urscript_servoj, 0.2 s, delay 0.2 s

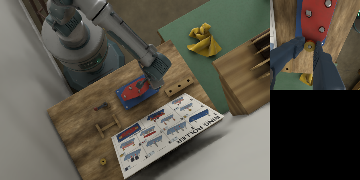R joints -23 17 102 2 65 -63, 479 195 95, -8 0 -100, -99 10 8, 26. Torso joints 40. Camera 633 26 1033, -15 9 -98, 52 85 0
servoj([-0.3939, 0.3006, 1.7788, 0.0361, 1.1284, -1.0931])
rq_move(181)
set_torso([0.040])

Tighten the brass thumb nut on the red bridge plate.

servoj([-0.3862, 0.2942, 1.7893, 0.0827, 1.0690, -0.2054])
rq_move(208)
